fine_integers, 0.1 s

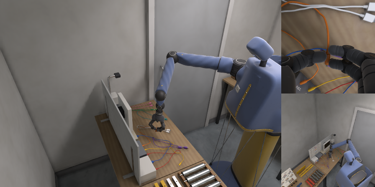R 773 -115 87, 11 7 -99, -95 31 -9, 3, tips 0 -14 159, 15 9 160, -15 12 159. Base. Camera 974 1208 1389, -4 -83 -56, -100 7 -3
77260,-11483,8717,-17767,24300,-227,276,0,-1437,15915,1517,944,15997,-1517,1234,15938,0,0,0

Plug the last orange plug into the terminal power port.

79680,-10588,8668,-14456,26112,-954,0,0,256,14711,1517,-247,15280,-1517,-170,15140,2,3,-1
